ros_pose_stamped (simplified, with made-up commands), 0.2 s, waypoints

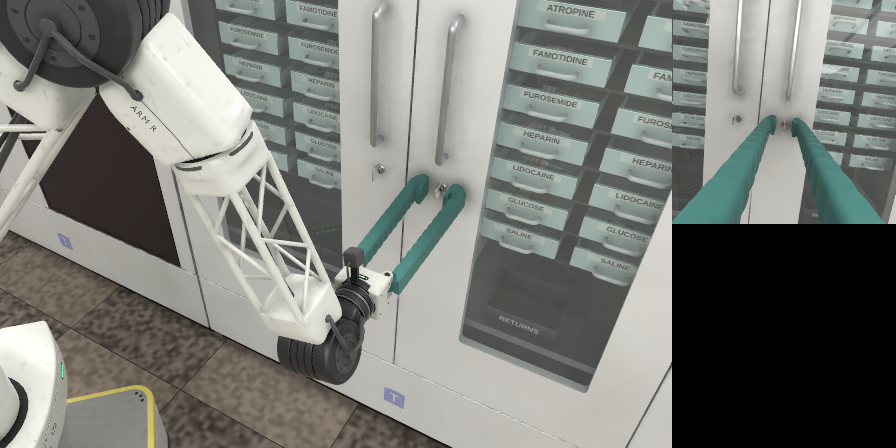R 964 60 880, 71 71 0, 71 -71 0, 41. Camera 577 -751 1531, 18 75 -63, 97 -25 -2
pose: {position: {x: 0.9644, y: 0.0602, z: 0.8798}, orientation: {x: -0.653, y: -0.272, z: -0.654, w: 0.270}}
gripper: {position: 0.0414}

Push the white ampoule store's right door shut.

pose: {position: {x: 0.9597, y: 0.0597, z: 0.8796}, orientation: {x: -0.652, y: -0.273, z: -0.653, w: 0.271}}
gripper: {position: 0.0014}
